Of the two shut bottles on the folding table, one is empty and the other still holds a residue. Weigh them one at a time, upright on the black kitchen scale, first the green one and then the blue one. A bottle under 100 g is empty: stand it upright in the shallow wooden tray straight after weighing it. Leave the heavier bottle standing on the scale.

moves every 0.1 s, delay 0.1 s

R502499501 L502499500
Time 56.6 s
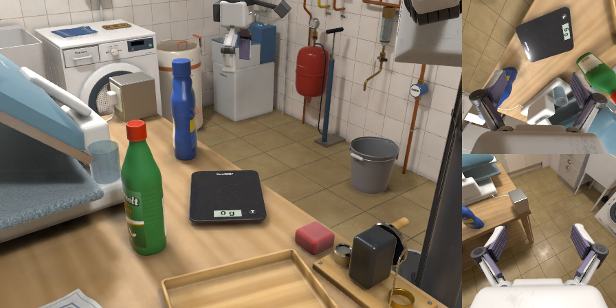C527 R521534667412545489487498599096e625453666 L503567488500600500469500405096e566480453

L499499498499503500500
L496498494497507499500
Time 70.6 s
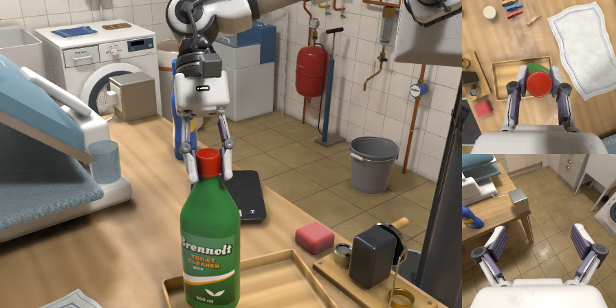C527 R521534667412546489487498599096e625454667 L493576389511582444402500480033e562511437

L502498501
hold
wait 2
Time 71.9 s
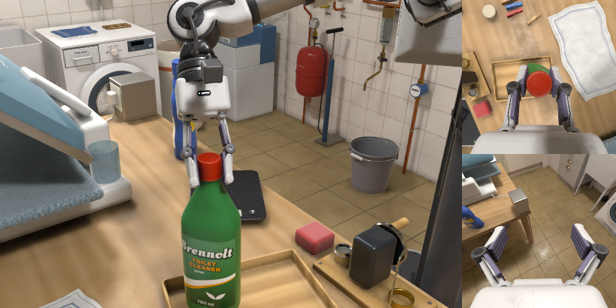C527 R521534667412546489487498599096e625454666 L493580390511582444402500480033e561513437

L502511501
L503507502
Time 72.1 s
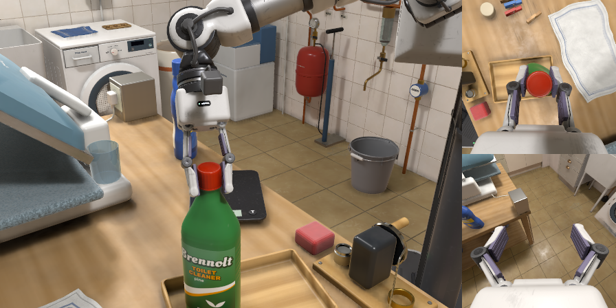C527 R521534667412546489487498599096e625454666 L493583389511582444402500480033e560513437

hold
hold
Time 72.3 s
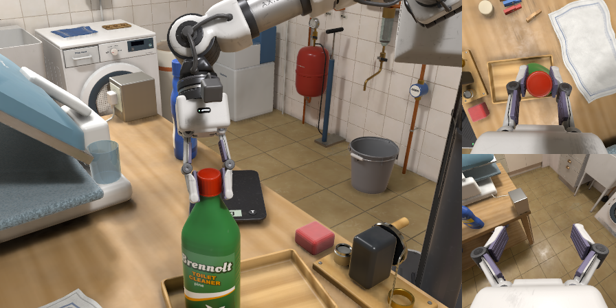C527 R521534667412546489487498599096e625453666 L493584390511582444402499480033e560514437

hold
hold
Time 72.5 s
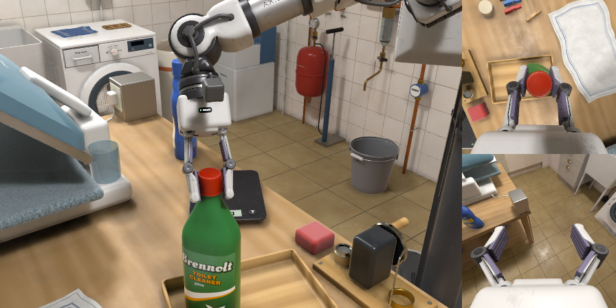C527 R521534667412545489487498599096e625453666 L493584390511582444402499480033e560514437

L502499501500500500500
L502499501
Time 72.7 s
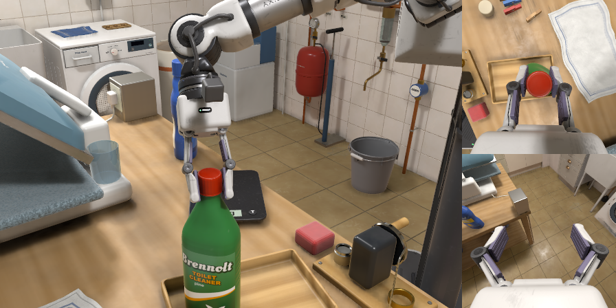C527 R521534667412546489486498599096e625453666 L493584390511582444402499480033e560514437

hold
hold
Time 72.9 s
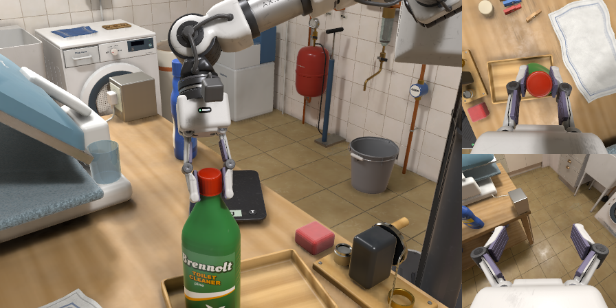C527 R521534667412546489487498599096e625454666 L493584390511582444402499480033e560514437

L502498501
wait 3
L502498501500500500540
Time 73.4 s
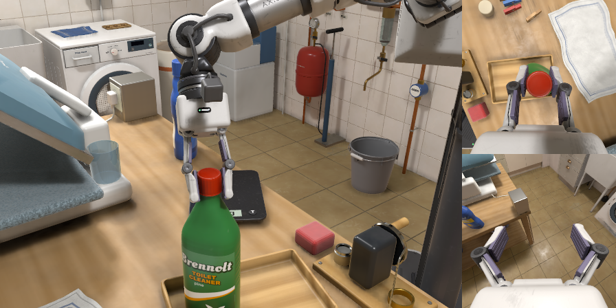C527 R521534667412546489487498599096e625454666 L493584390511582444402499480033e560513437

L503498501500500500540
L503498501500500500540
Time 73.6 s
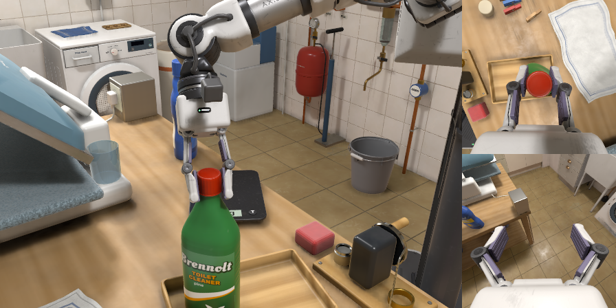C527 R521534667412546489487498599096e625454666 L493584390511582444402499480041e560513437

L502499501500500500535
hold
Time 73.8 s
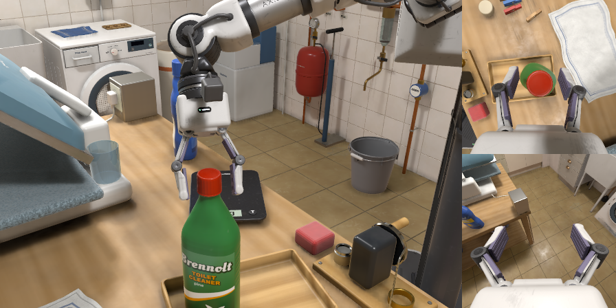C527 R521534667412546489487498599096e625454666 L493584390511582444402499480074e560513437

hold
L502496501
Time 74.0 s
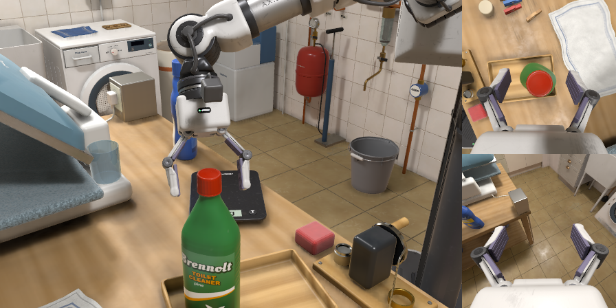C527 R521534667412546489487498599096e625454666 L493584390511582444402500480086e560513437

L503490501
L503482503500501500500
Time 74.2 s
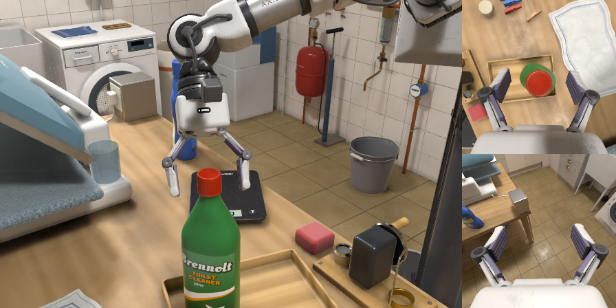C527 R521534667412546489487498599096e625454666 L493584390511582444402500480086e560513437

L502471510501504500500
L500464519501507500500
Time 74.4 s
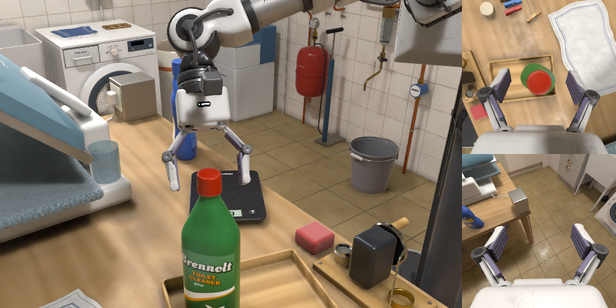C527 R521534667412546489486498599096e625454667 L493581390511582444402500480086e561513436

L497468533501511499500
L496478545500513499500
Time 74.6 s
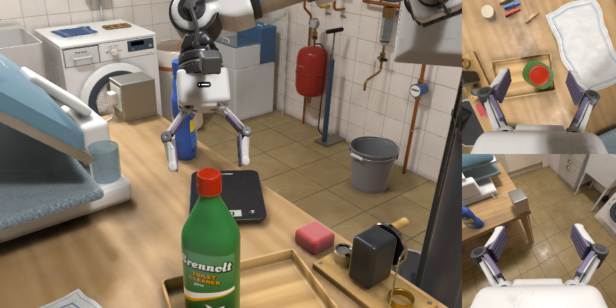C527 R521534667412546489486498599096e625454667 L492572395507583444401500487086e566510434

L495489554500514499500
L494497556501514499500
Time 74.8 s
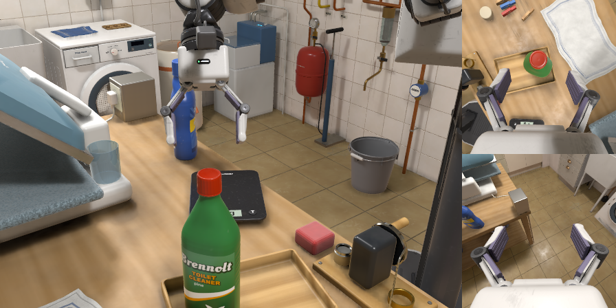C527 R521534667412546489487498599096e625454667 L491569402504583444400500494086e567509434

L494501557502515499500
L494502557502515499500
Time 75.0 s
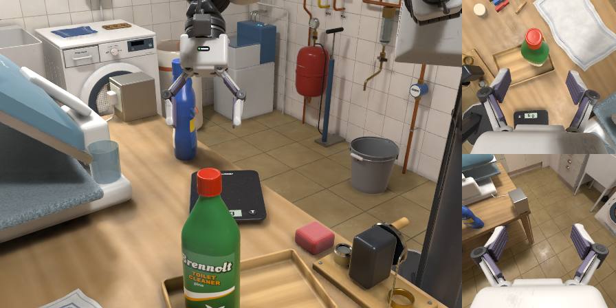C527 R521534667412546489487498599096e625454666 L489568414498582443400501504086e567505435

L494502558502515499500
L494502559502515499500
